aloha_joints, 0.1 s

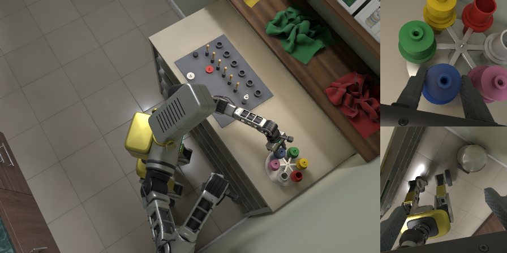R joints 141 49 -90 110 137 -112 71, 278 -189 473, 0 0 -100, 0 -100 0, 110. L joints 38 18 -25 83 -148 74 -3, 609 157 104, 54 -25 -80, -43 -90 0, 46. Torso joints 464. Base. Camera 218 -345 1666, -7 32 -95, 97 24 1
[0.663, 0.312, -0.435, 1.443, -2.577, 1.296, -0.047, 0.42, 2.455, 0.852, -1.565, 1.927, 2.395, -1.951, 1.245, 1.00, 0.464, 0.000, 0.000, 0.000]

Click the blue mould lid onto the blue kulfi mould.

[0.678, 0.309, -0.443, 1.434, -2.573, 1.324, -0.043, 0.30, 2.456, 0.850, -1.564, 1.924, 2.397, -1.953, 1.245, 1.00, 0.463, 0.000, 0.000, 0.000]
